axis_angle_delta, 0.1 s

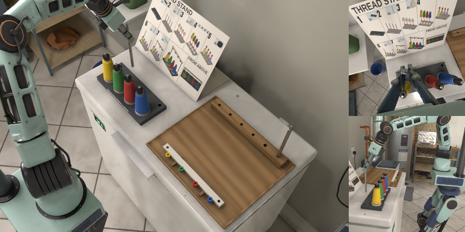R 572 327 237, 42 -4 -91, -9 -100 1, 11. Base. Camera -35 -552 1209, 40 42 -82, 72 -70 -1

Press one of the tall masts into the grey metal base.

position: -0.8 4.9 -0.8; rotation: 0.93 -0.28 0.23 0.3; gripper: 0.0
base: 0.0 0.0 0.0
